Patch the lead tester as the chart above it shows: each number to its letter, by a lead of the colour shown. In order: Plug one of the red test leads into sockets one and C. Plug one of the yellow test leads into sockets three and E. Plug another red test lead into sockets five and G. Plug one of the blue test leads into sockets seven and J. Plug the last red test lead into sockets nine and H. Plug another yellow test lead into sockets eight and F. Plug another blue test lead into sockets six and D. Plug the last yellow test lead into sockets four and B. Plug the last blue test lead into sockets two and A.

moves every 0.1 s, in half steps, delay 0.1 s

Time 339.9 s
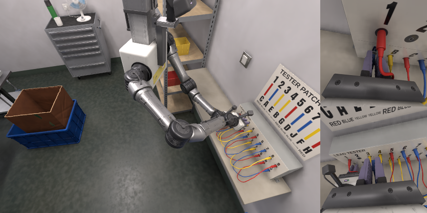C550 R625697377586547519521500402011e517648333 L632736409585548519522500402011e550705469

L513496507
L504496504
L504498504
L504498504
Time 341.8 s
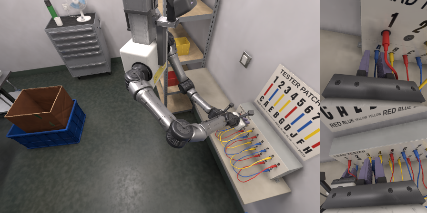C550 R626696377586547519521500402011e517648333 L626731412587547518521499402021e546710473

L481444524
L485420514
L487408512
L480422533502500500500
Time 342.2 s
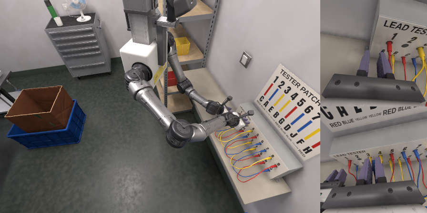C550 R626696377586547519521500402011e517648333 L622718417587547518521499402021e544714479

L467454564
R499508510 L460484589500502500500
R497520527 L459498597
R498538549498500500500 L459502601502502500500
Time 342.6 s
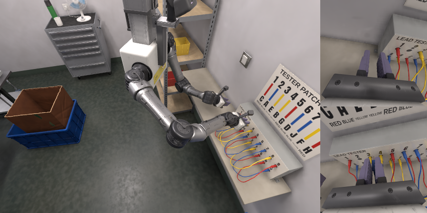C550 R625697378586547519521500402011e517649333 L615709432587547517519499402021e541719488

R496558571 L459502599502502500500
R503566576 L459502599500502500500
R513568563 L457502600500502500500
R521556540 L463502585
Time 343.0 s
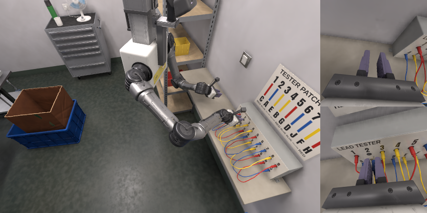C550 R626710393586547519521500402011e521661339 L605709453587547515517500402021e533726507

R520538520 L475502561
R515520504 L486502536
R506508497 L495502513500500500500
hold
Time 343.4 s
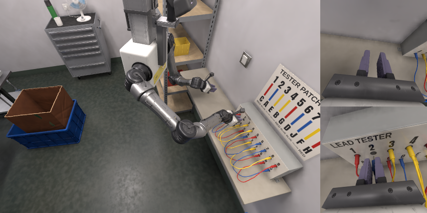C550 R629717397586547519521500402011e525668346 L600709465587547515517500401021e528728521

hold
L500500500
hold
R504500502
R511500505
R515500506502500500500
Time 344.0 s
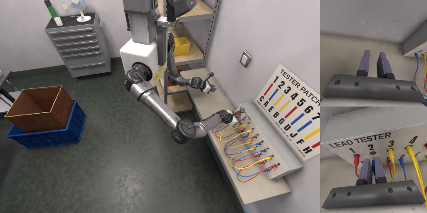C550 R630717397586547518521500402011e525668346 L600709465587547515517500401021e527728521

R517498504
R517498504
R521496506
R525494507
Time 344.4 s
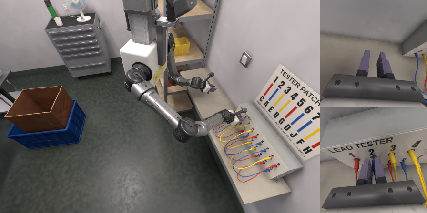C550 R633717397586547519521501402011e528668349 L600710465587547515517500401021e527728521

R527492509
R525490509
R521490508
R515492506
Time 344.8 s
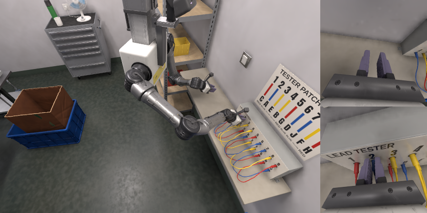C550 R635717398586549518521500402011e530666351 L600710465587547515517500401021e527728521

R509494505
R507494505
hold
hold
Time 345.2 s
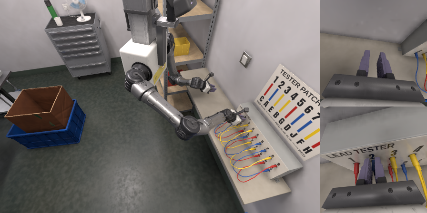C550 R635717398586548518521500402011e530666351 L600710465587547515517500401021e527728521

R502498502500500500500
hold
hold
hold
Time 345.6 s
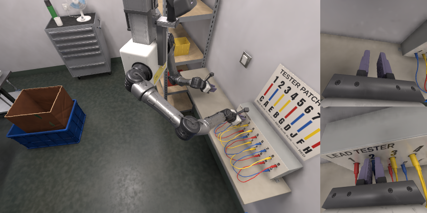C550 R635717398586548518521500402011e530666350 L600709465587547515517500401021e527728521

R500500500500500500500
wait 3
R500500500500500500510
hold
hold
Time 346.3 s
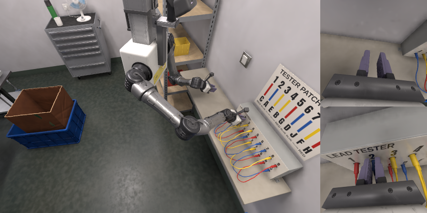C550 R635717398586548518521500402011e530666350 L600709465587547515517500401021e527728521

hold
hold
hold
hold
R494492499500500498500 L498498500
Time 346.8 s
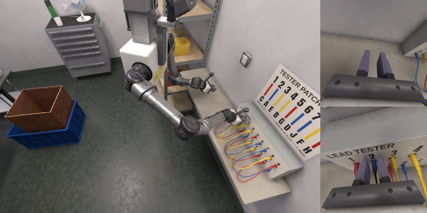C550 R635717398586548518521500402021e530666350 L600709465587547515517500401021e527728521

R484478500 L494496499
R459470495500502500500 L488492497
R432464486500508502500 L483486496
R405474481499520508500 L481484496
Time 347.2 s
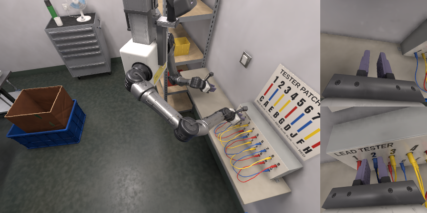C550 R631713398586548517520500402021e527665346 L599708465587547515517500401021e527728521

R385490479500534514500 L479484496
R375500478500544514500 L479484496
R372496476501550512539 L479484496500500500539
R376488474501554506500 L481484494
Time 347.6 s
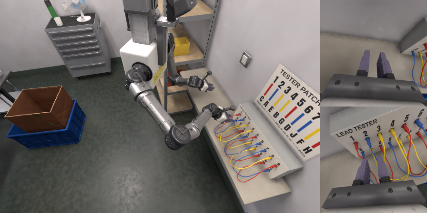C550 R607710393584554498497500400021e514665336 L595705464587547515517500401021e526728519

R378478472498554496500 L481484496
R378468476495550491500 L481484496
R379464480494544487500 L481486496502500500500e482504482
R398468488495534489500 L485488496e475504479
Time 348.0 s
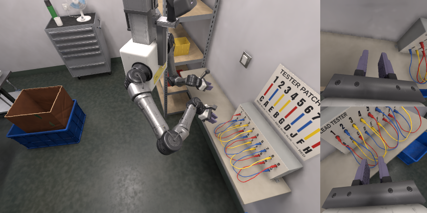C550 R580705387578553466460500408028e505670332 L591701463587547515517500401031e525728517

R425478495495522493500 L490492497e476504481
R458488501498512496500 Le483502488
L500498500
R498500500
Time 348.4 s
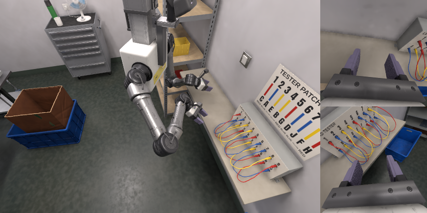C550 R563699386574547451445501417060e502673331 L588700462587547515517500401060e520729513

hold
hold
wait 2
R500502502
hold
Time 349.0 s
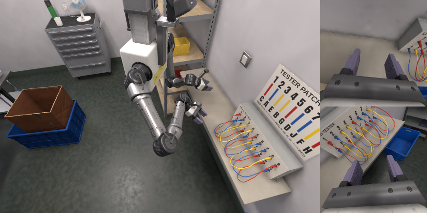C550 R563699386573547451444500417060e502674332 L588699462587547515517500401060e520729513

hold
hold
hold
hold
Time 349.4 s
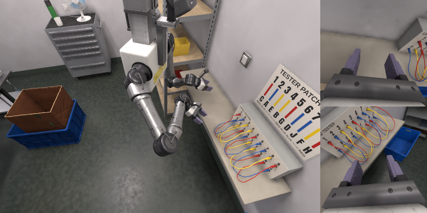C550 R563699386573547451444500417060e502674332 L588699462587547515517500401060e520729513

hold
hold
hold
hold
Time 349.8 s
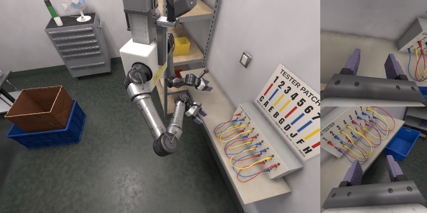C550 R563699386573547451444500417060e502674332 L588699462587547515517500401060e520729513

done
